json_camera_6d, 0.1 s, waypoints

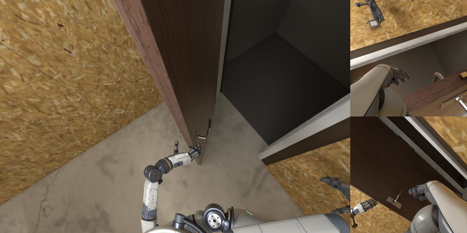R 607 310 694, -97 4 22, 5 -92 39, 96, tips 15 -12 123, 21 106 124, 4 106 125, -13 107 122, -28 104 102. L 59 143 863, 27 -65 71, -96 -22 17, 90, tips 15 6 124, 21 -99 126, 4 -99 125, -12 -100 122, -28 -100 105. Camera 2007, -17 -36 -92
{"right": {"position": [0.607, 0.310, 0.694], "rotation": [-0.217, -0.390, -0.895, 0.052, -0.920, 0.388], "gripper": 0.096, "thumb": [0.015, -0.012, 0.123], "index": [0.021, 0.106, 0.124], "middle": [0.004, 0.106, 0.125], "ring": [-0.013, 0.107, 0.122], "little": [-0.028, 0.104, 0.102]}, "left": {"position": [0.059, 0.143, 0.863], "rotation": [-0.042, 0.728, 0.685, -0.962, -0.215, 0.170], "gripper": 0.090, "thumb": [0.015, 0.006, 0.124], "index": [0.021, -0.099, 0.126], "middle": [0.004, -0.099, 0.125], "ring": [-0.012, -0.100, 0.122], "little": [-0.028, -0.100, 0.105]}}

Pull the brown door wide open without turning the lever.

{"right": {"position": [0.606, 0.310, 0.695], "rotation": [-0.217, -0.389, -0.895, 0.052, -0.920, 0.387], "gripper": 0.096, "thumb": [0.015, -0.012, 0.123], "index": [0.021, 0.106, 0.124], "middle": [0.004, 0.106, 0.125], "ring": [-0.013, 0.107, 0.122], "little": [-0.028, 0.104, 0.102]}, "left": {"position": [0.061, 0.115, 0.873], "rotation": [-0.041, 0.727, 0.685, -0.962, -0.215, 0.170], "gripper": 0.090, "thumb": [0.015, 0.006, 0.124], "index": [0.021, -0.099, 0.126], "middle": [0.004, -0.100, 0.125], "ring": [-0.012, -0.100, 0.122], "little": [-0.028, -0.099, 0.105]}}
